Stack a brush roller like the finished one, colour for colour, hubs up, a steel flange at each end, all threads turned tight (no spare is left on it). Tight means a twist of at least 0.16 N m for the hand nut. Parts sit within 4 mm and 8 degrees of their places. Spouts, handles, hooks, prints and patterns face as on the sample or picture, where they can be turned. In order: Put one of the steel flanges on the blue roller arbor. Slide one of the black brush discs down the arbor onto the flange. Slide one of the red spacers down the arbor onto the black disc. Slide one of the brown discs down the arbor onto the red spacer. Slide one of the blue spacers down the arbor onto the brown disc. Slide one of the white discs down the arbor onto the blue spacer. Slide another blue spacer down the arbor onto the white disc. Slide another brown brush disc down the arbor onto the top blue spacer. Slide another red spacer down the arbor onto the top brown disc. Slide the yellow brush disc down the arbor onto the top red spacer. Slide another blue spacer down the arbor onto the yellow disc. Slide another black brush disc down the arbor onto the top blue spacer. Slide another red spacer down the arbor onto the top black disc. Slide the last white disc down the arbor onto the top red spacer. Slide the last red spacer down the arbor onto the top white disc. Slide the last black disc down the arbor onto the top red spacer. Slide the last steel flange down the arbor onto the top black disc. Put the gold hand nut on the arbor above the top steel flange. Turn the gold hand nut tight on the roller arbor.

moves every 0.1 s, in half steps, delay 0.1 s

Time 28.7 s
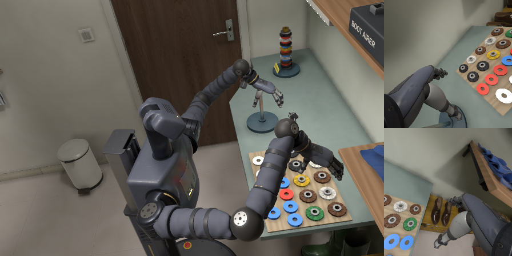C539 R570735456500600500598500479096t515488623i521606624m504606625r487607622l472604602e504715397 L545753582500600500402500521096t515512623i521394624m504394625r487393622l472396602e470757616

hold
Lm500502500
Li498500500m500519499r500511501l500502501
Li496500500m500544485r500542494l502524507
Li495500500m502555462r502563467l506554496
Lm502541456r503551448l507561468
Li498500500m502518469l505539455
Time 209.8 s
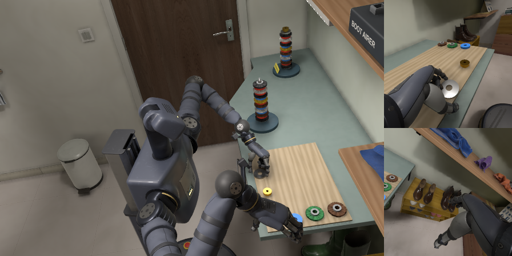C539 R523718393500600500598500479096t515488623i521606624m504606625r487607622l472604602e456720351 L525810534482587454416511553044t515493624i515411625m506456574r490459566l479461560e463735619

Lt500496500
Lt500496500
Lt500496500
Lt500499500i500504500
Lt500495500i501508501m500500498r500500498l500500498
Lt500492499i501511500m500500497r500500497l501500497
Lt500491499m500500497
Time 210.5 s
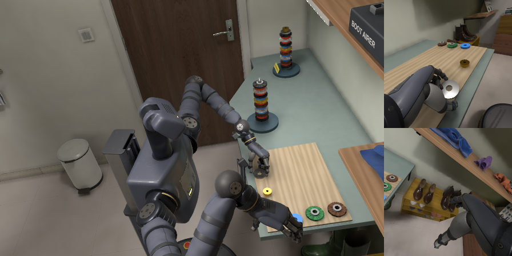C539 R523718393500600500598500479096t515488623i521606624m504606625r487607622l472604602e456720351 L525810534482587454416511553038t515488624i515414625m506456574r490459565l479461559e463735619

Lt500489499i500508499m500500497r500500497l501499497
Lt500488499i500508500m500500497r500500497
Lm500500497l500500498
Lt500488499m500500497r500500497l500500498
Li501508499m500500497l500500498
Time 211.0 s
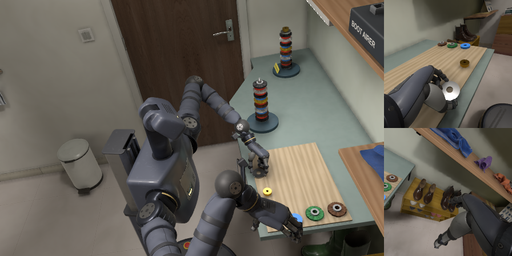C539 R523718393500600500598500479096t515488623i521606624m504606625r487607622l472604602e456720351 L524810534482587454416511553033t516486624i515418626m506456568r490460560l479460554e463735619

Lm500500497r500499497l500499498
hold
L500492500t499489499m500500497l500499498e490504503
L502474500m500499498r499499498
L514450501500496500500t499488498i500509499m500499498l500499499
L534430501500488500500t501490498i500510499r499499499
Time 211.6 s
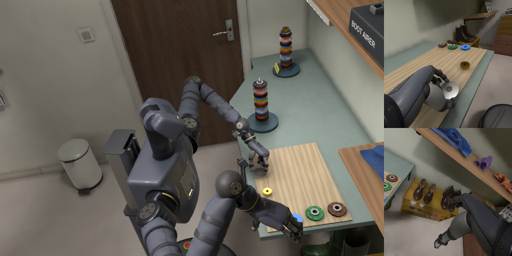C539 R523718393500600500598500479096t515488623i521606624m504606625r487607622l472604602e456720351 L525807534482587454416511553028t515481624i516421625m506456563r490458556l479459551e461736619

L549416515500482500500t501491499r500499499
L549412533500478500500i501511499
L537416556500476500500
L519424574500476500500
L508428585500476500500e430490495
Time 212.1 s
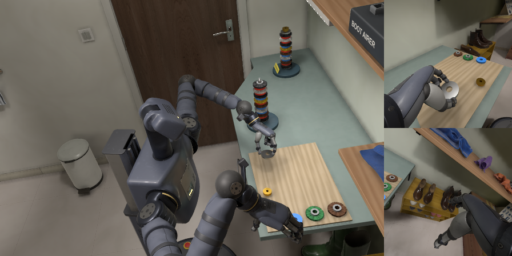C539 R523718393500600500598500479096t515488623i521606624m504606625r487607622l472604602e456720351 L536785543491587451407511536028t515481624i515421625m506455563r490457556l478458551e455733619

L504430589500476500500e430496493
L504432589500476500500e438500492
L504434589500478500500
L506432589500478500500
L504432589500478500500
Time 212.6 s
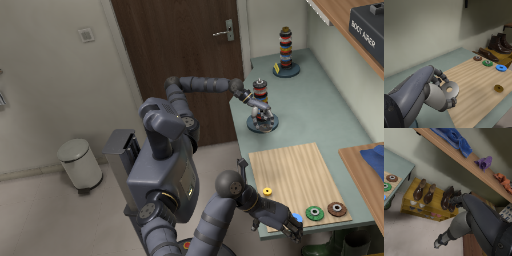C539 R523718393500600500598500479096t515488623i521606624m504606625r487607622l472604602e456720351 L538766567502587451402511515028t515481624i515421625m506455563r490457556l478458551e438731618

L504430589500476500500
L504430589500476500500
L504432589500478500500
L506434589500478500500
L505436591500476500500
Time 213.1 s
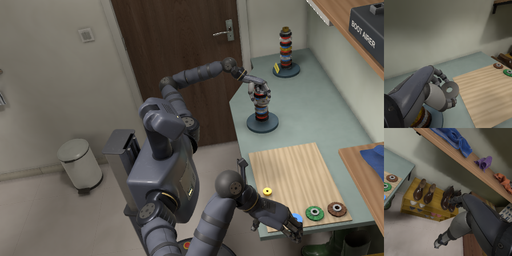C539 R523718393500600500598500479096t515488623i521606624m504606625r487607622l472604602e456720351 L539748591513587452401511493028t515481624i515421625m506455563r490457556l478458551e432730616

L505444595500476500500
L505458599502476500500
L504472603502476500500
L503486595500478500500
L503496575500484500500
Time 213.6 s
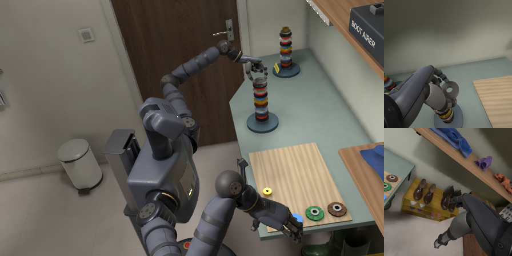C539 R523718393500600500598500479096t515488623i521606624m504606625r487607622l472604602e456720351 L541736618523587456405511471028t515481624i515421625m506455563r490457556l478458551e434727616

L502500546502490500500
L500500518
hold
Lt499490498
hold
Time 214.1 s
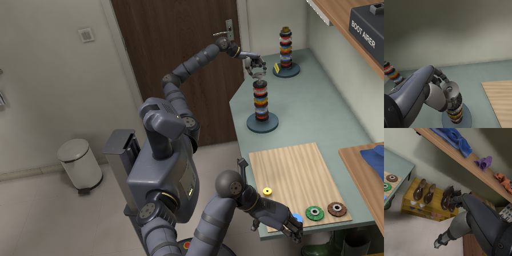C539 R523718393500600500598500479096t515488623i521606624m504606625r487607622l472604602e456720351 L542736626525587458407511466028t515481624i515421625m506455563r490457556l478458551e435726617

L498502500502500496500
L496506498507500493500
L494510495509500493500
L494518495509500495500
L496522496505500494500
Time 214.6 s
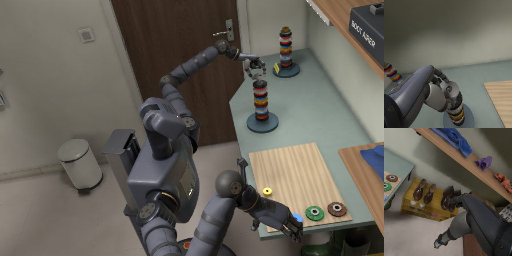C539 R523718393500600500598500479096t515488623i521606624m504606625r487607622l472604602e456720351 L541738626529588461407516466028t514481624i515421625m506455563r490457556l478458551e433727616

L498524498
L500522500500500500500
L500520500
L500514500
L500508500
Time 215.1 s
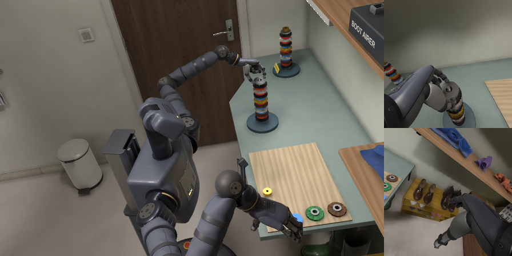C539 R523718393500600500598500479096t515488623i521606624m504606625r487607622l472604602e456720351 L541744625530588463408518466028t514481624i515421625m506455563r490457556l478458551e430729615

hold
Lt501491499
L500500500
Lt500495500i500505500
L502498500t499500500i500499500
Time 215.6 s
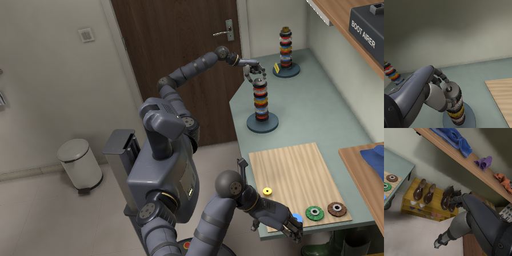C539 R523718393500600500598500479096t515488623i521606624m504606625r487607622l472604602e456720351 L541745625530588463408518466028t515481624i515421625m506455563r490457556l478458551e429729615

L504498500t499501500i500498500
L506498503t499503500i500497500
L506498503t500503500i500495500
L506496503t500509500i500492500m500501503r500501502l500501501
L504486500t501514500i500490500m500501507r500502506l501503503
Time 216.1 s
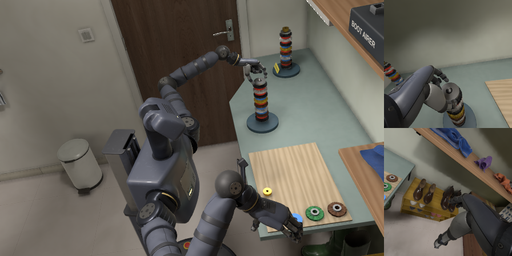C539 R523718393500600500598500479096t515488623i521606624m504606625r487607622l472604602e456720351 L542744626530588463408518466035t514486625i515417625m506455563r490457556l478458551e430729616

L502468500t501514499i500493500m500502507r500501504l500502505
L500456500t501506500m500500506r500501503l500501503
L500454500m500500505r500501505l500500502
L500466498t500498500l501500502
L500484500r500500504
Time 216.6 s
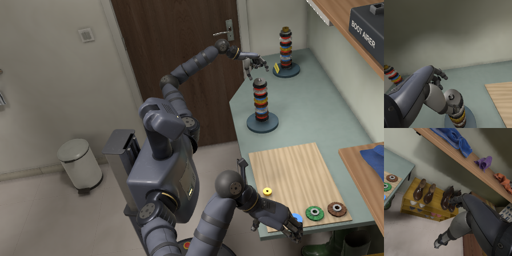C539 R523718393500600500598500479096t515488623i521606624m504606625r487607622l472604602e456720351 L542735626531588463408518466051t515499624i515409626m506457573r490460563l478461556e433727616

L500496500t500499500l500500502
Ll500500502
hold
Li500499500m500500501
Lt500503500i502495500m499499512
Lt500509500i505490500m498486535
Lt500513499i506491500m499463547
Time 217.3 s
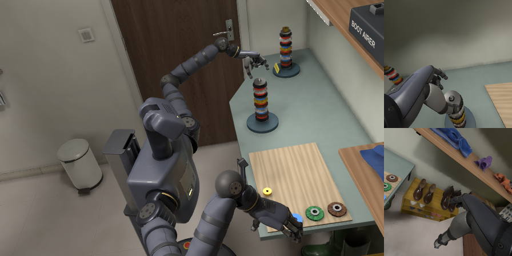C539 R523718393500600500598500479096t515488623i521606624m504606625r487607622l472604602e456720351 L542734626530588463408518467051t515498624i515407626m506457577r490460566l479461559e434727616

Lt500511499i507491499m501443537l500500501
Lm502457518
Lm501472502
Lm500488499
hold
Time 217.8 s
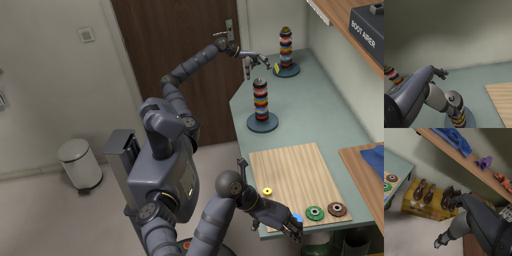C539 R523718393500600500598500479096t515488623i521606624m504606625r487607622l472604602e456720351 L542734626530588463408518466096t515512623i524396625m506401627r490460566l478461560e434727616

L499504494502502500500t500490501i500506500m500505499
L498514474504510498500t500484501i500512500m500511499
L497526449506518499500i500512500m500511500
L495538427508526499500t500488500i500512500m500512500
L492546411512532499500t500487500i500513500m500512500
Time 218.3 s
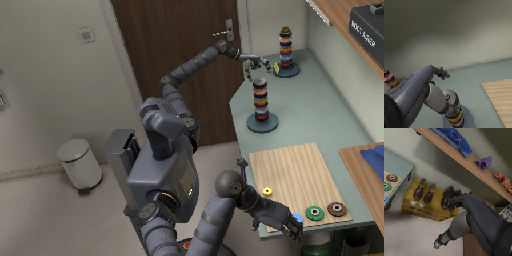C539 R523718393500600500598500479096t515488623i521606624m504606625r487607622l472604602e456720351 L542737620528589464406519473077t515498624i524407625m506404625r490460566l478461560e432728616

L493550405512534499500t500493500i500512500m500512500
L493550405512534499500t500495500i500505500m500506500
L493550405512534499500t500497500i500503500m500505500
L493550405512534499500t500499500i500501500m500501500
L493550405510534499500t500495500i500504500m500503500r500500499l501500499
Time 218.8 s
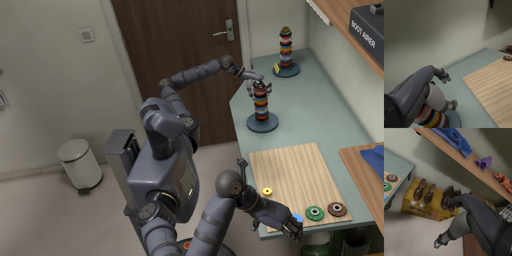C539 R523718393500600500598500479096t515488623i521606624m504606625r487607622l472604602e456720351 L539751596519593467403522505052t515487624i524420625m506418625r490460566l478461560e430732616

L491550405510534501500t500501500i500501500m501500500r500500501l501500500
L491550405512534499500t500496500i500502500m500503500r499500500
L493550403512534499500t500501500i500499500m500501500r500500501
L493550403512534499500
L493550403510534499500t500501500
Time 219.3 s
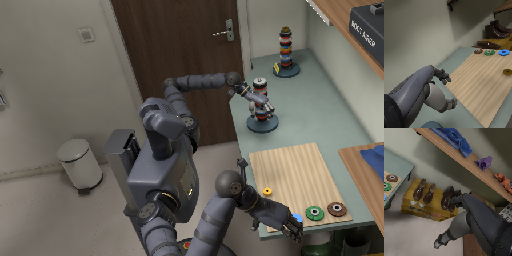C539 R523718393500600500598500479096t515488623i521606624m504606625r487607622l472604602e456720351 L537763572511596473409520535047t515484624i524423625m506421625r490460566l479461559e436732617

L491550405510534499500
L491550405512534499500
L491550403512534499500
L491550403512534499500
L493550405512534499500
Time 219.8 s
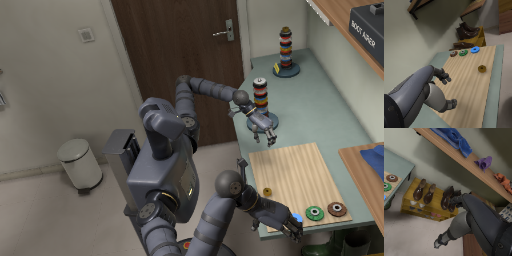C539 R523718393500600500598500479096t515488623i521606624m504606625r487607622l472604602e456720351 L534778544503598482427514567048t515485624i524422625m506421625r490460566l479461560e454733619

L493550405512534499500
L491550403510534499500
L491550403510532499500
L491550405512532499500e615540455
L492546413510530497500
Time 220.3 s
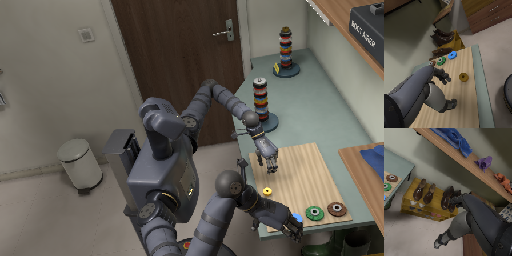C539 R523718393500600500598500479096t515488623i521606624m504606625r487607622l472604602e456720351 L532791521500600492449507586048t515485624i524422625m506421625r490460566l479461560e484743614

L495534431508524497500
L494524453506516501500
L496510478502508500500
hold
hold
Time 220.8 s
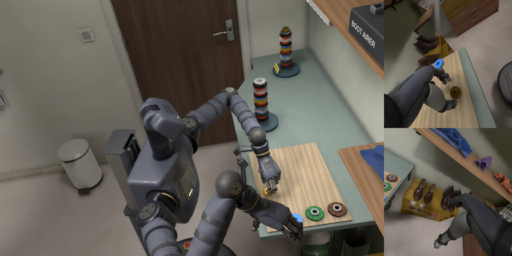C539 R523718393500600500598500479096t515488623i521606624m504606625r487607622l472604602e456720351 L530800503499600500469500595048t515485624i524422625m506421625r490460566l479461560e503749603

hold
L498516500
L498532500
L500536500
L500530500t500496500i500504500m500504500
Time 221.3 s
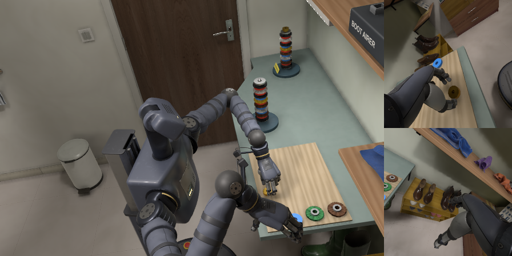C539 R523718393500600500598500479096t515488623i521606624m504606625r487607622l472604602e456720351 L530804503500600500469500595048t515485624i524422625m506421625r490460566l479461560e503750603

L500518502t500495500i500505500m500505500
L500508500t500495500i500505500m500505500
L500502500t500496500i500505500m500505500
Lt500496500i500505500m500505500
Lt500496500i500505500m500505500
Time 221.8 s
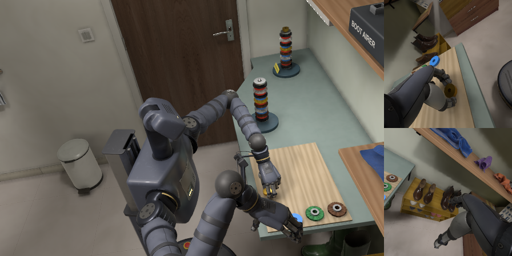C539 R523718393500600500598500479096t515488623i521606624m504606625r487607622l472604602e456720351 L530808503500600500469500595037t515480624i524428625m506427625r490460566l479461560e502752603

Lt500501500i500505500m500505500
Lt500498500i500501500m500501500
Lt501491498i499503499m500502499r500500499l500500499
Lt501483496i499505498m500504498r500500497l500500497
Lt502481495i499508498m500507497
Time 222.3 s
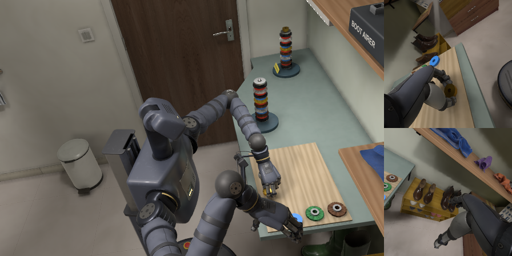C539 R523718393500600500598500479096t515488623i521606624m504606625r487607622l472604602e456720351 L530808503500600500469500595032t515478624i524431625m506431625r490460566l479461559e502752603

Lt501483496m500508497r500500497l501500497
Li499510498m500509497r500500497l501499497
Lr500500497
R500494500e496490500 L500494500r500500497l500500498e502492500
R500484500e496480500 L500484500i498509498r500500497l500500498e502482500
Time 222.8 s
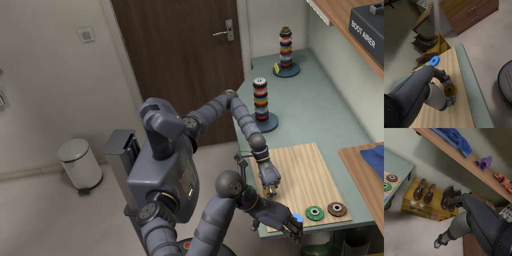C539 R523718393500600500598500479096t515488623i521606624m504606625r487607622l472604602e456720351 L530808503500600500469500595030t515477624i524432625m506431625r490460561l479460554e502752603

R498472500e498470500 L500470500e500472500
R498462500e500464500 L498460500e500464500
R498454500e504458502 L498452500r500499498l500499499e500460500
R500454500e504458502 L500452500e500460500
R500458502e502460500 L500458500e500460500
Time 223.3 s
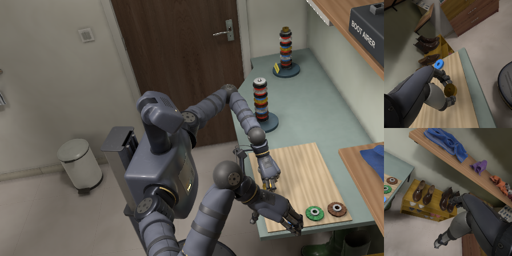C539 R523709393500600500598500479096t515488623i521606624m504606625r487607622l472604602e456711351 L530798503500600500469500595030t515477624i524431625m506431625r491459558l479460552e502744603

R500460500e500460500 L500462500r499499499l500499499e500460500
R500460500e500460500 L500460500e500460500
R500462500e500462500 L500460500e500460500
R500460500e500460500 L500458500r500498499e500460500
R500462500e498460500 L498460500e500460500
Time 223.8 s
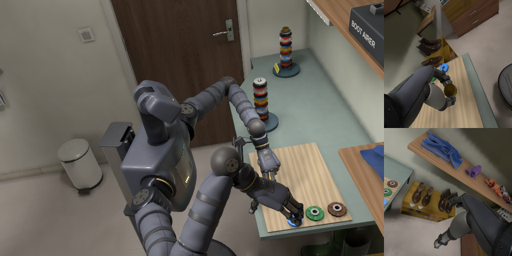C539 R523698393500600500598500479096t515488623i521606624m504606625r487607622l472604602e457700351 L530788503500600500469500595030t515477624i524431625m506431625r490458556l478458551e502733603

R500462500e500462500 L498462500e500462500
R498464500e500464500 L500464500e500464500
R498460500e500462500 L500460500e500462500
R500462500e500462500 L500462500e500462500
R500462500e500462500 L500462500e500462500
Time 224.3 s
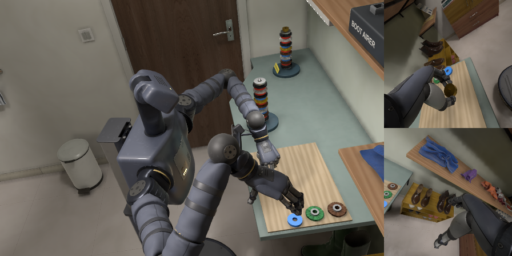C539 R523687393500600500598500479096t515488623i521606624m504606625r487607622l472604602e456690351 L530777503500600500469500595030t515477624i524431625m506431625r490457556l478458551e502723603

R500462500e500462500 L500462500e500462500
R500462500e500462500 L500460500e500460500
R500462500e500462500 L498460500e500460500
R498464500e500462500 L500462500e500462500
R498462500e500462500 L500462500e500462500
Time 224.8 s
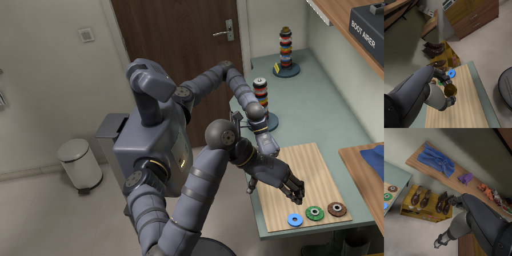C539 R523677393500600500598500479096t515488623i521606624m504606625r487607622l472604602e457680351 L530767503500600500469500595030t515477624i524431625m506431625r490457556l478458551e503713603

R500464500e498462500 L500464500e500462500
R500472500e496466498 L498472500e500466500
R500484500e496478498 L500482500e500476498
hold
hold
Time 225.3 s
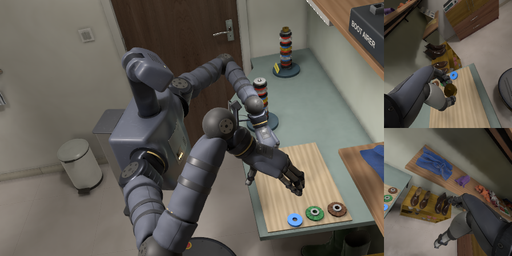C539 R523670393500600500598500479096t515488623i521606624m504606625r487607622l472604602e456671351 L530760503500600500469500595030t515477624i524431625m506431625r490457556l478458551e503704603

R500498500
hold
hold
L502492524500492500500
L503484551500484500500
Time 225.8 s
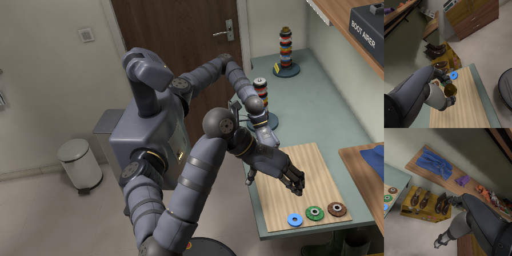C539 R523670393500600500598500479096t515488623i521606624m504606625r487607622l472604602e456671351 L530760503500600500469500595030t515477624i524431625m506431625r490457556l478458551e503704603

L505476577500474500500
L507472595500468500500
L508468603500466500500
L508468603500466500500
L508468601502464500500
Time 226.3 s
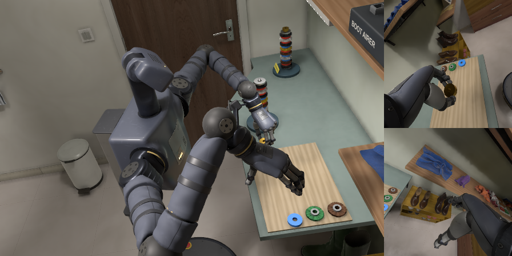C539 R523670393500600500598500479096t515488623i521606624m504606625r487607622l472604602e456671351 L532753526500600499445501583030t515477624i524431625m506431625r490457556l478458551e483695614

L511470599502464500500
L510470601500464500500
L510470603500466500500
L510470603500466500500e424478501
L510468601502464500500e434488498
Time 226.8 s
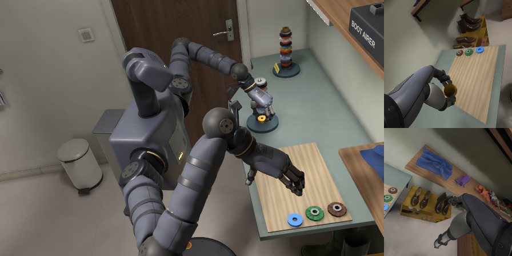C539 R523670393500600500598500479096t515488623i521606624m504606625r487607622l472604602e456671351 L535745554500600500421500561030t515477624i524431625m506431625r490457556l478458551e458684619

L508470601502464500500
L508470601500464500500
L510470601500464500500
L510470603500466500500
L510476605502466502500
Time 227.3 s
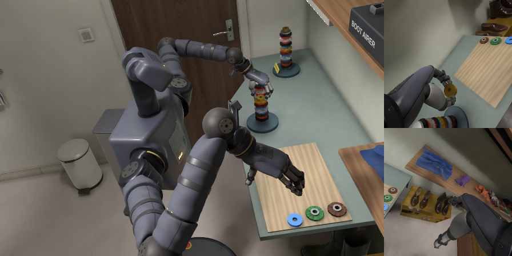C539 R523670393500600500598500479096t515488623i521606624m504606625r487607622l472604602e456671351 L538737581500600499405501531030t515477624i524431625m506431625r490457556l478458551e442680618

L510482605502464500500e480498496
L510490603500464500500
L510496605500464500500
L510502605502464500500
L509506599502466500500
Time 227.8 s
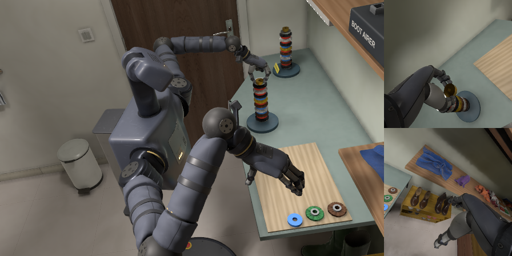C539 R523670393500600500598500479096t515488623i521606624m504606625r487607622l472604602e456671351 L541734610500600499400500498030t515477624i524431625m506431625r490457556l478458551e437679617

L506506581502474500500
L505504557500476500500
L503502528500458500500e506496501
L501500508502436500500e510504503
L500498496502422500500e524504504
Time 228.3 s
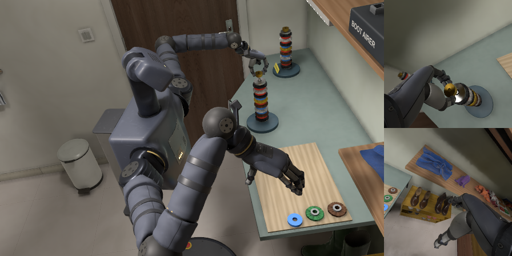C539 R523670393500600500598500479096t515488623i521606624m504606625r487607622l472604602e456671351 L542736626499600499406499465030t515477624i524431625m506431625r490457556l478458551e439678617

L502496496502412500500
L500498498502406500500
L502498498500404500500
L502500498500404500500
L500500498500404500500
